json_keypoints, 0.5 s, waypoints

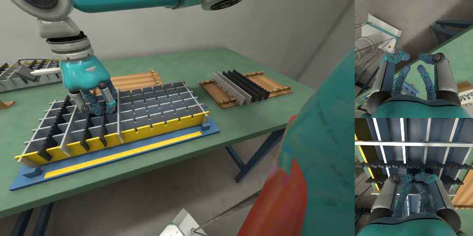R 437 -95 61, -1 1 -100, 35 -94 -1, 9, tips 0 -10 123, 11 0 123, 0 12 122, -11 0 122. L 381 370 165, 0 0 -100, 30 95 0, 27, tips 0 21 123, 20 0 123, 0 -20 123, -20 0 123. Base. Head -44 44. Camera 136 -57 267, 52 -50 -69, -70 -72 0
{"right": {"points": [438.3, -95.8, 180.6, 432.2, -81.5, 60.7, 442.3, -108.4, 60.4], "thumb": [0.0, -10.1, 122.6], "index": [11.0, 0.0, 123.0], "middle": [0.0, 12.0, 122.3], "ring": [-10.9, 0.0, 122.1]}, "left": {"points": [381.5, 370.1, 285.1, 388.6, 392.9, 165.1, 374.4, 347.7, 165.1], "thumb": [0.0, 20.7, 123.3], "index": [20.3, 0.0, 123.5], "middle": [0.0, -20.1, 123.3], "ring": [-20.0, 0.0, 122.9]}, "base": [0.0, 0.0, 0.000], "head": [-0.769, 0.767]}

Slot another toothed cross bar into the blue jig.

{"right": {"points": [437.5, -95.6, 189.5, 428.2, -72.7, 69.7, 444.6, -116.7, 69.3], "thumb": [0.0, -20.3, 122.7], "index": [15.8, 0.0, 123.2], "middle": [0.0, 21.4, 123.4], "ring": [-21.6, 0.0, 123.6]}, "left": {"points": [381.2, 370.2, 285.1, 388.4, 393.0, 165.2, 374.2, 347.7, 165.1], "thumb": [0.0, 20.8, 123.3], "index": [20.4, 0.0, 123.5], "middle": [0.0, -20.2, 123.5], "ring": [-20.4, 0.0, 122.8]}, "base": [0.2, -0.1, 0.000]}
